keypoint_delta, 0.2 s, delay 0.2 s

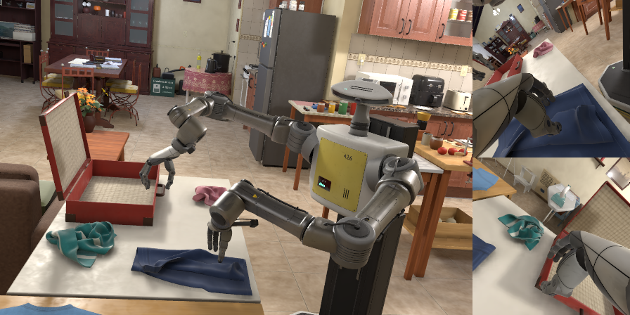R -213 581 1492, 0 100 0, -99 0 -11, 52, tips 13 17 134, 25 85 135, 6 85 135, -11 85 131. L 26 697 1270, 0 100 5, 17 5 -98, 45, tips 14 -20 135, 25 -81 136, 7 -81 135, -11 -82 132. Base. Camera 762, 3 29 96, 99 -11 0

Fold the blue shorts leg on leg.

R499500505496500497505501498t500500500i500500500m500499500r500499500 L501503504495501496497500505t500500500i500499500m500500500r500500500 B500500500
